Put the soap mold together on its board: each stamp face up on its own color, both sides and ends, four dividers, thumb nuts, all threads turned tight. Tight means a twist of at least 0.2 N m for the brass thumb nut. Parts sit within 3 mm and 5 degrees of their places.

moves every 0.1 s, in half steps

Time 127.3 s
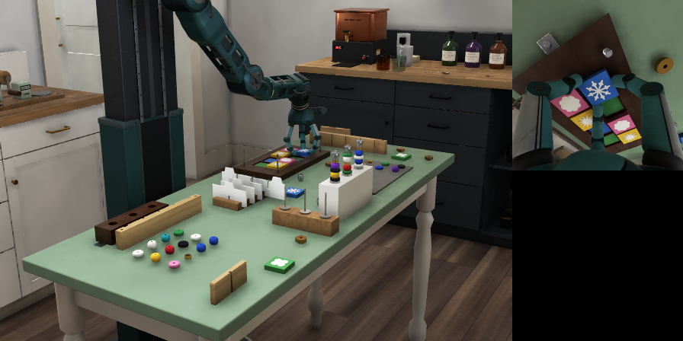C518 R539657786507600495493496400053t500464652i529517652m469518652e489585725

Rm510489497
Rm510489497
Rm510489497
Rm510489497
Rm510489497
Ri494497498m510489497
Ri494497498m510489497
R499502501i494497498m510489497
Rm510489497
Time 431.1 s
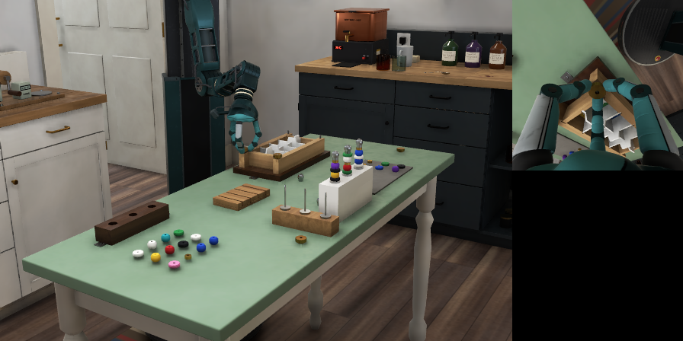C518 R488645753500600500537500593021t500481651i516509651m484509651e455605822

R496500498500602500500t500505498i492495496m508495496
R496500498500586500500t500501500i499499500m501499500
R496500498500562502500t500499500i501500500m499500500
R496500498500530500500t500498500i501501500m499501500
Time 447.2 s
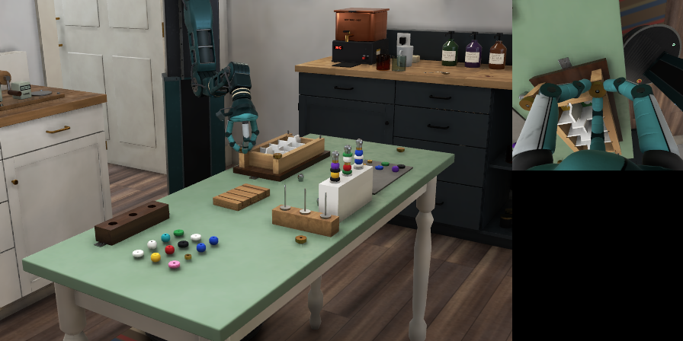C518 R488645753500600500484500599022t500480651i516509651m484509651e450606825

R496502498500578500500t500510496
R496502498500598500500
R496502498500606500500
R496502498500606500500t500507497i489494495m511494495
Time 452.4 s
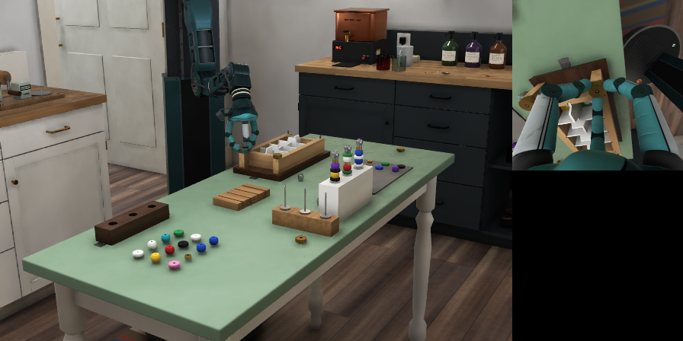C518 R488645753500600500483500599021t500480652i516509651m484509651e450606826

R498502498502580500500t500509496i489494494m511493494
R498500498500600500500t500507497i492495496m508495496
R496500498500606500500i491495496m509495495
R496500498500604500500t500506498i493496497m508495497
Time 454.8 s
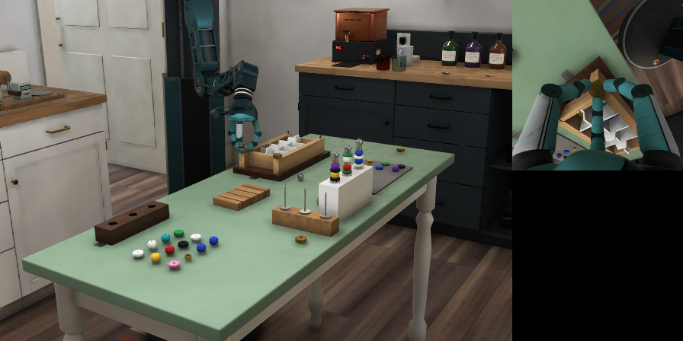C518 R488645753501600500530500595021t500481652i516509651m484509651e454605822

R498502500502606500500t500506497i492496496m508496496
R498502500500590502500t500502499i497499499m503498499
R498502500500566502500t500499500i501500500m499500500
R498502500502514500500t500499500i501501500m499501500
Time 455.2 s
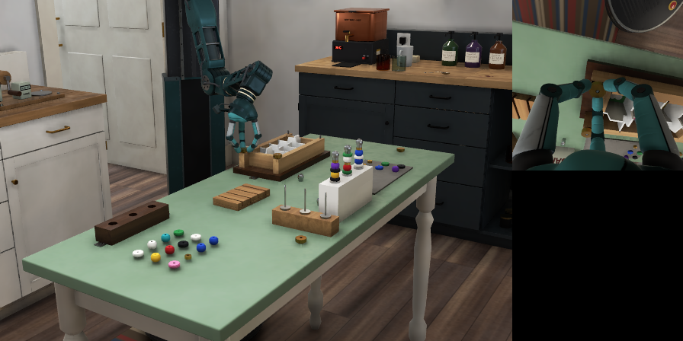C518 R488645753500600499583501556023t500480652i517510651m483510651e460602815

R498502498502460500500t500499500
R496502500502420500500
R496502500500400500500
R496502500500394500500
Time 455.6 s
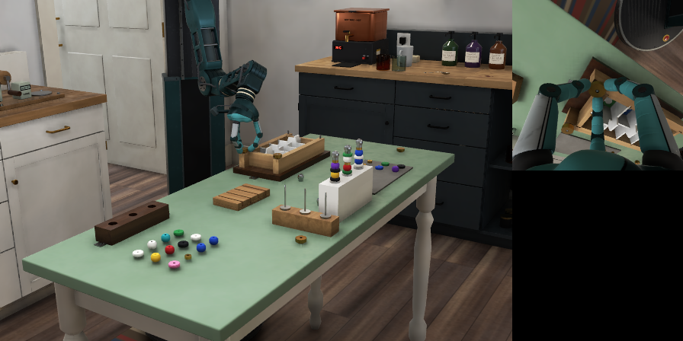C518 R488645753500600500545500589025t500479652i518510651m482510651e456604821

R496502498500396498500t500501500i503501501m500500501
R496502498500410498500t500499500m502499501
R496502498498434500500
R496504500500488500500t500502500i498499500m502499499
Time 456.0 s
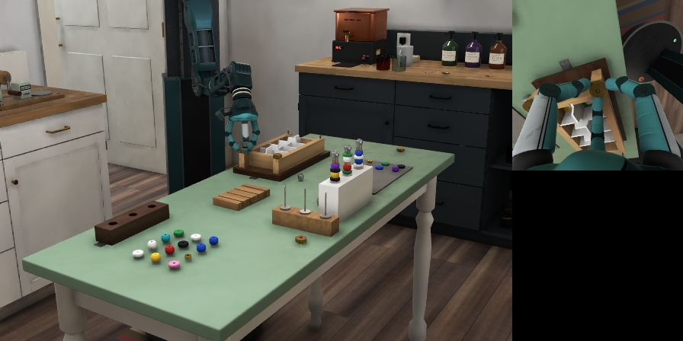C518 R488645753500600500486500599027t500478652i520511652m482510652e450606825

R496504500500542500500t500507497i491495496m508495495
R496502498500580500500t500512495i485491493m514492492
R496502498500600500500t500507497i491495496m509495495
R496502498500606500500t500507497
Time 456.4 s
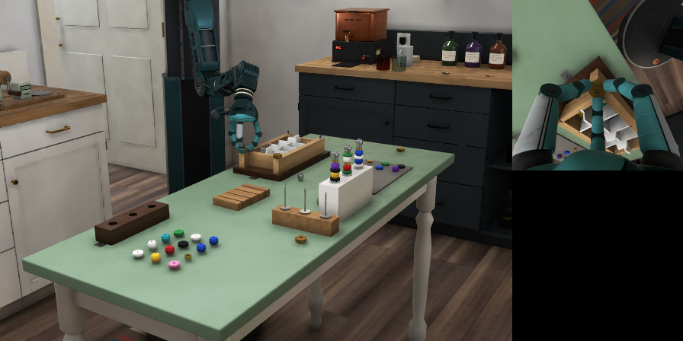C518 R488645753500600500521500598021t500480651i516509651m484509651e454605822

R496500498500604500500t500506498i494496497m507496497
R496500500500590500500t500502499i498499499m503499499
R496500500500566500500t500499500i501500500m499500500
R496500500502512500500
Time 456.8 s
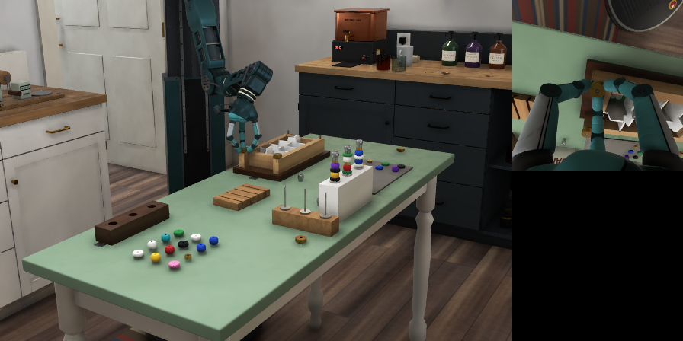C518 R488645753500600499583500556023t500479651i517510651m483510651e460602815

R496502500502458500500
R496502500500420500500
R496502500500400500500
R496502500500394500500
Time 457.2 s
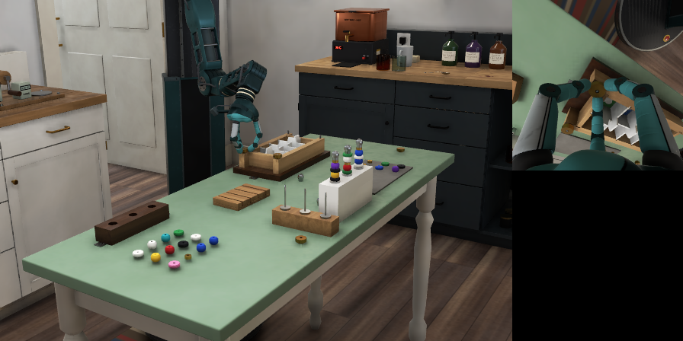C518 R488645753500600500545500589025t500479651i518510651m483510651e456604821

R496502498500396498500t500497501i503502501m498501501
R498502498500410498500t500503499i497498499m504498499
R496502498500436500500t500508497i491495496m510494495
R496502500500488500500t500512495i485491493m515491492
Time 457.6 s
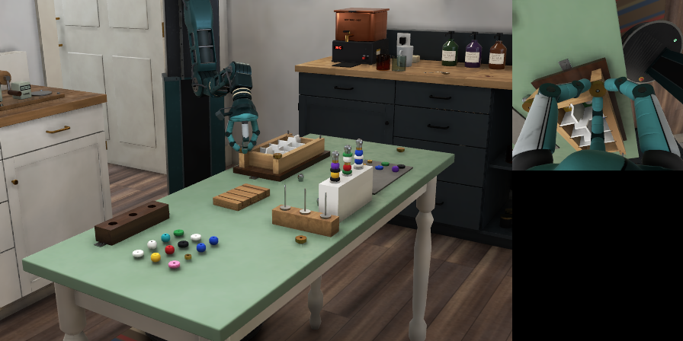C518 R488645753500600500481500598023t500480651i518510651m484509651e450606825

R496502498500542500500t500508497i489493495m511494495
R496502498500580500500t500506498i492496497m508496497
R496502498500600500500
R496502498500606500500
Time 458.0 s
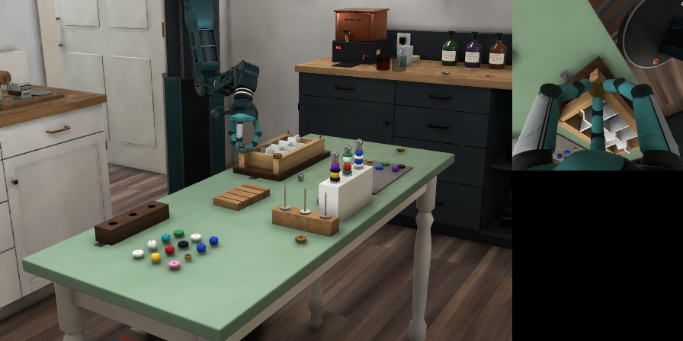C518 R488645753500600500531500595021t500480651i516509651m484509651e454605822

R496502498500604500500t500504498i494497497m506496497
R496502498500590500500t500501499i498499499m502499499
R496502498500570500500t500499500i501500500m499500500
R496502498500540500500t500499500
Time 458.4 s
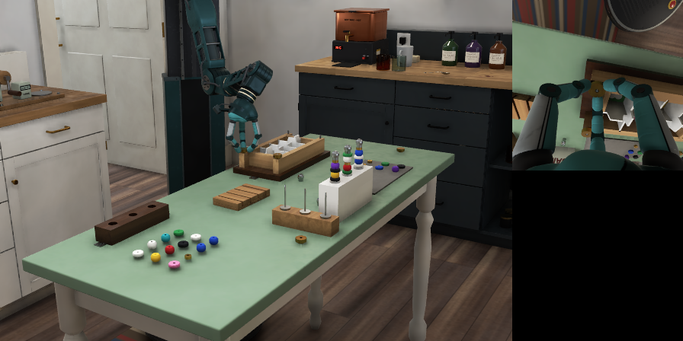C518 R488645753500600499583500555023t500479651i517510651m483510652e461602815

R496502498502514500500
R496502500
hold
R498502500500494500500
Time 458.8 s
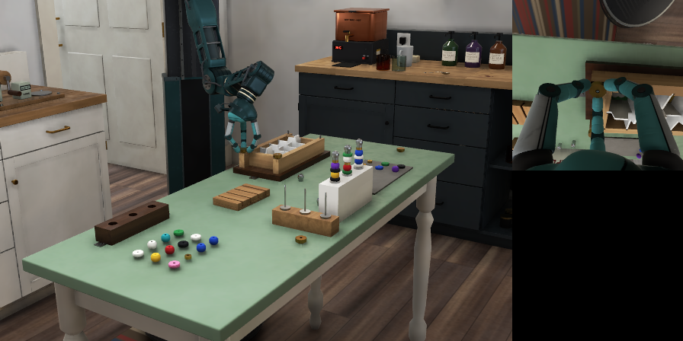C518 R488645753500600500587500550025t500479651i518510651m482510652e461601814

R498502500500472500500
R496502500500444500500m502499499
R496502500500418500500
R496502500500402498500m502499499
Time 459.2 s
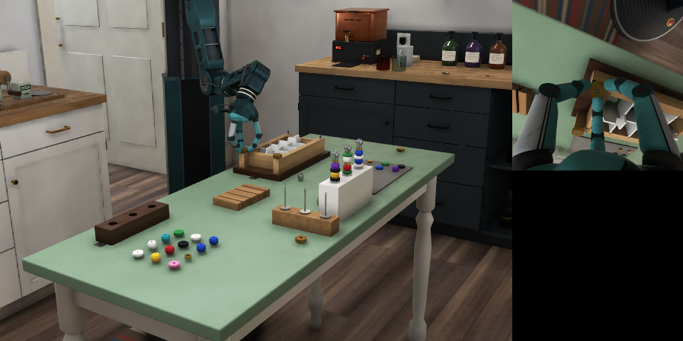C518 R488645753500600500562500579025t500479651i518510651m483510651e458604819

R496502498500394498500
R496502498500396500500t500498501i500500501m498501501
R496504498500410500500i498499501
R496502498500434500500t500506498i492495496m508495496
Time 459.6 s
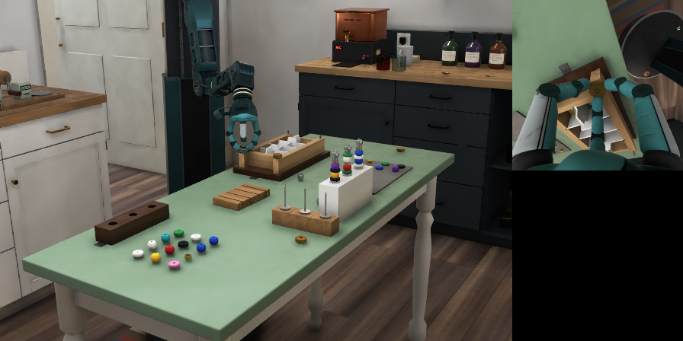C518 R488645753500600500499500600026t500478652i518510652m482510652e451606825

R496502498500488500500t500516493i481489489m520489489
R496502498500542498500t500522489i473484481m527485482
R498502498500580500500t500514493i481489488m519489489
R498502498500600500500
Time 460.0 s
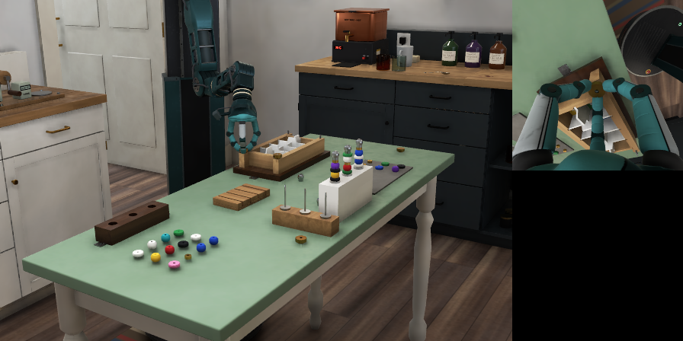C518 R488645753500600500511500599020t500481651i515509651m485508650e452606824

R496500498500608500500t500516492i480488487m520489487
R496500496500606500500t500513493i484490490m516491490
R494500495500592502500t500505498i495497498m506497497
R494500495500568502500t500500499i501500500m499500500
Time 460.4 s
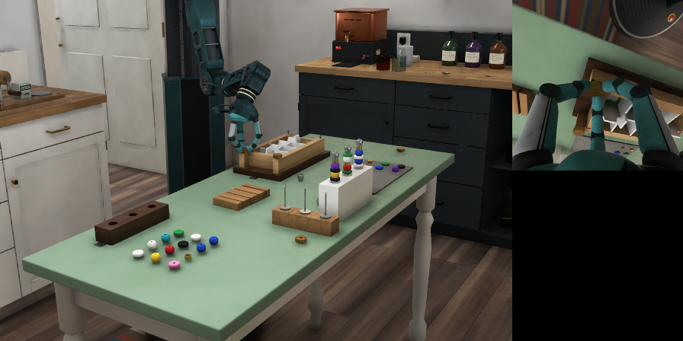C518 R489645753501600499576500565020t500479651i515509650m485508650e459603816

R492500497502516502500t500499500i502501500
R494502499502460500500
R496504502502422500500
R496502502502402500500t500501500
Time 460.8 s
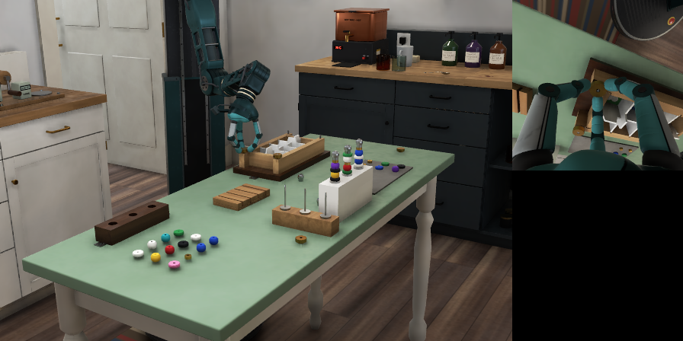C518 R488645753500600500562500578025t500478651i518510651m483510651e458604818

R496502500500392500500i498499500
R496502498500394498500t500498501i502501501m498501501
R496504498500410498500t500506498i492495497m509495497
R496504498500430500500t500515493i481489489m519489489
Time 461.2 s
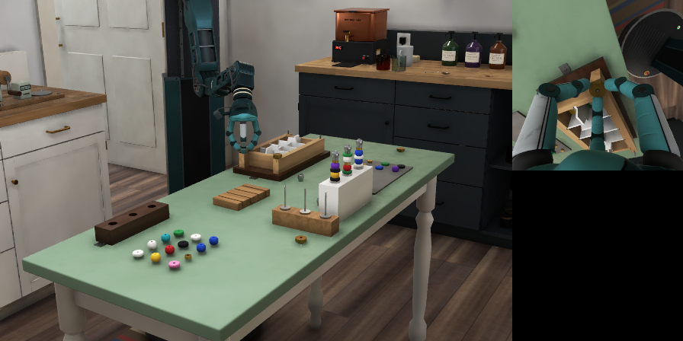C518 R488645753500600500492500600025t500479651i518510651m483510651e451606825

Rt500521489i474485483m527485482
R496500498498500498500m524486483
R496500496500528498500
R496500496500548500500m523487484
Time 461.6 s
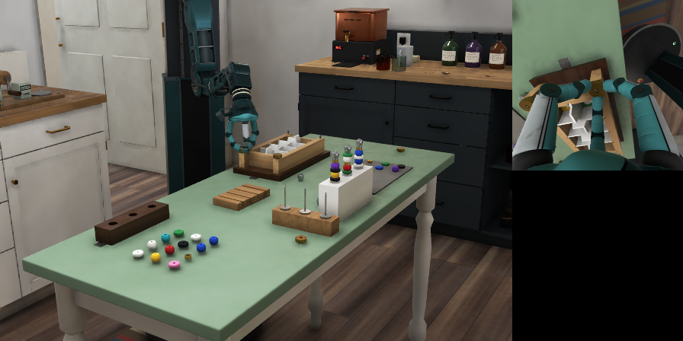C518 R488645754500600500482500598019t500481650i516509650m486508650e451606825

R496500496500564500500
R496500496500576500500i477487485
R494500495500582500500
R494502499500582500500
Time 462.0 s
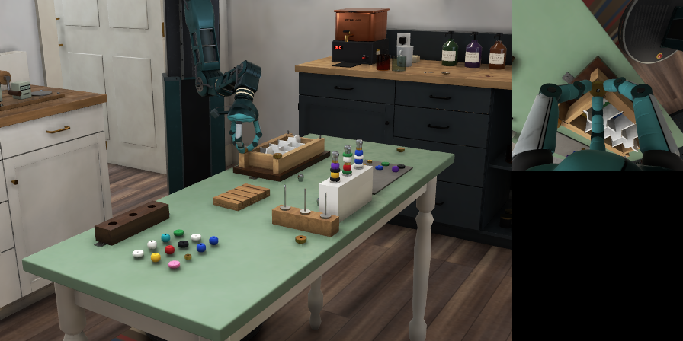C518 R489645753501600500537500593019t500482650i517510651m486508650e455605822

R494502501500578502500
R496500502500572500500t500517491i475485483
R498500498500562500500
R498502496502552500500i478487485m526485483
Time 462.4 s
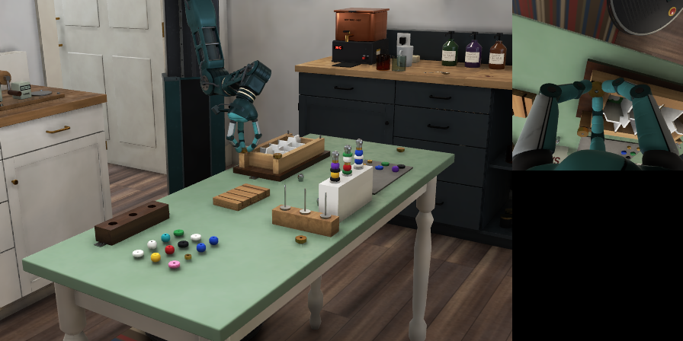C518 R488645754500600499579500561019t500481650i514508650m485509651e460602816

R496502496502532500500
Ri479488486m523486484
hold
hold
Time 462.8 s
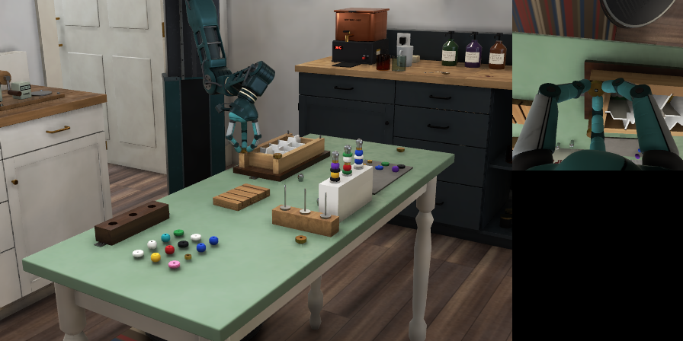C518 R489645753500600500586500551019t500480651i514508650m486508650e461601814

R496500500500500500500
hold
Ri480488487m522486485
Rt500521489i480488487m522486485
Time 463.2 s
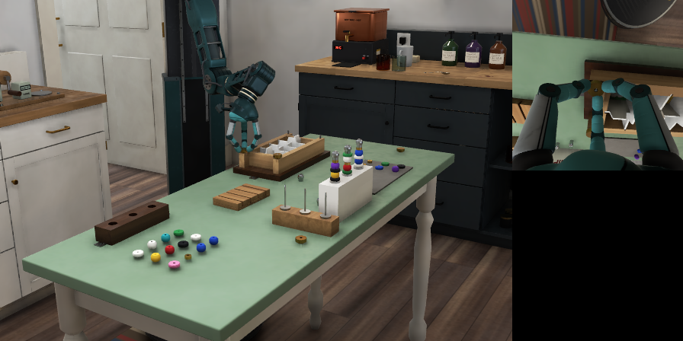C518 R489645753499600499586501551019t500479651i514508650m486508650e461602814

R496500500500500500500i480487487m522485485
Ri480487487m522485485
Ri481487487m521485485
Ri481487487m521485484
R496500500500500500500i481487487m521485484
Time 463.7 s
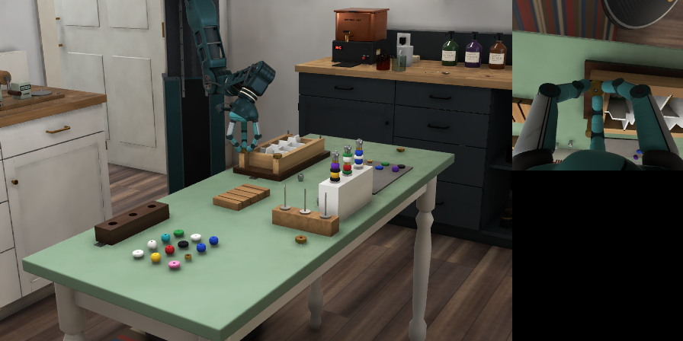C518 R489645753499600499585501552019t500479651i514508650m486508650e461602814

Ri481487487m521485484
Ri481487487m521484484
Ri481487487m521484485
Rt500517491i485489490m517487488
R494502499500506498500t500507497i494496497m507495496
R492504497502508498500t500499500i501500500m499500500
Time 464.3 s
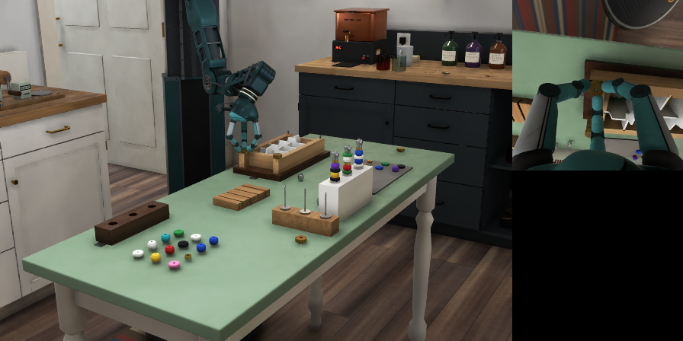C518 R489645754499600499585501552020t500479651i514508650m486508650e461602814

R492504495502506498500t500499500
R492504497t500498500i501501500m499500500
Rt500498500i501501500m499500500
Rt500497500i502501500m499501499
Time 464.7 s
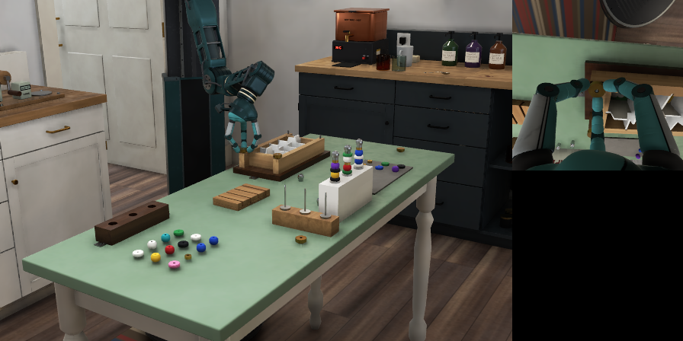C518 R488645753500600500587500550026t500477651i517510650m482510651e461601814

Rt500499500i502501500
hold
Rm500500499
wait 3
Rm501500500
hold
hold
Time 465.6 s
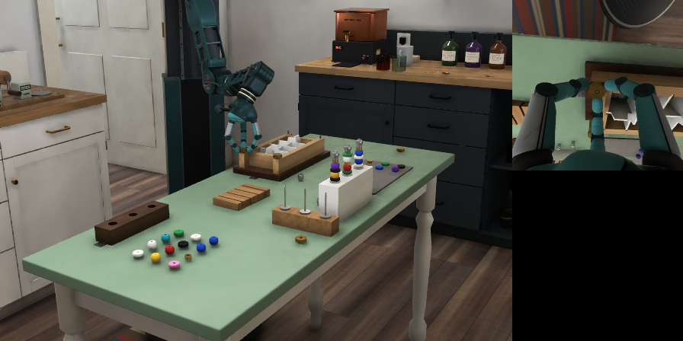C518 R488645753500600500587500550029t500475651i519511650m481511650e461601814

R498486498
R498470496
R499460492496498500500t500499500i502501500m498501501
R499456488494496499500t500498501i504502501m496503502
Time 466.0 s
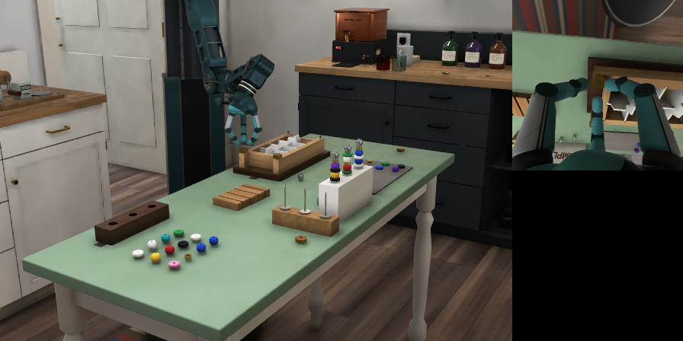C518 R488638752500600498586501551030t500475651i519511650m481511651e462601813

R501466490t500497501i505503502m495503502
R499478492498498498500
R497492494m497502500
Rt500499500m498501500
